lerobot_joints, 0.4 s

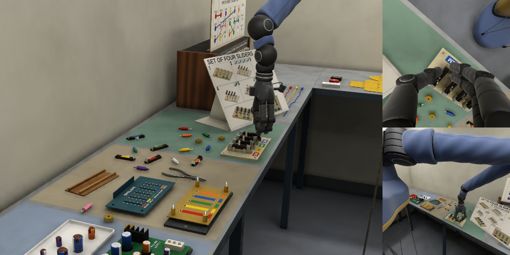R joints 70 93 -112 124 -54 -22 20, 345 -589 910, 0 -2 -100, -7 100 -2, 18, tips 0 -21 176, 15 17 177, -15 23 179. Torso joints 924. Base. Camera 902 998 1465, -18 -93 -32, -98 18 2
{"j1.pos": 70.2, "j2.pos": 93.1, "j3.pos": -111.5, "j4.pos": 124.3, "j5.pos": -54.2, "j6.pos": -22.2, "j7.pos": 20.3, "grip.pos": 12, "thumb_x.pos": 0.0, "thumb_y.pos": -20.5, "thumb_z.pos": 176.4, "index_x.pos": 15.2, "index_y.pos": 16.8, "index_z.pos": 177.2, "middle_x.pos": -15.2, "middle_y.pos": 22.5, "middle_z.pos": 178.9, "t1.pos": 924.1, "forward.pos": 0.0, "left.pos": 0.0, "turn_left.pos": 0.0}

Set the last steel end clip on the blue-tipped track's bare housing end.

{"j1.pos": 68.6, "j2.pos": 91.4, "j3.pos": -111.4, "j4.pos": 127.8, "j5.pos": -54.7, "j6.pos": -30.4, "j7.pos": 11.2, "grip.pos": 12, "thumb_x.pos": 0.0, "thumb_y.pos": -20.9, "thumb_z.pos": 176.9, "index_x.pos": 15.2, "index_y.pos": 18.7, "index_z.pos": 177.8, "middle_x.pos": -15.2, "middle_y.pos": 20.3, "middle_z.pos": 178.4, "t1.pos": 924.1, "forward.pos": 0.0, "left.pos": 0.0, "turn_left.pos": 0.0}
